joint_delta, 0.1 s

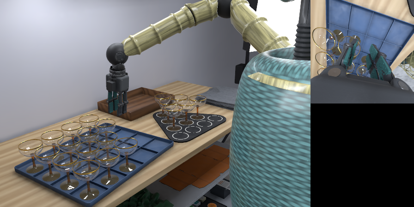R joints 124 21 54 98 -64 -64 -35, 761 1 172, 10 1 -100, -98 -15 -10, 36. Torso joints 565. Camera -215 770 631, 66 -67 -34, -72 -69 -3

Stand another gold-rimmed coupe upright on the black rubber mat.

R484475506477497507508500 T501
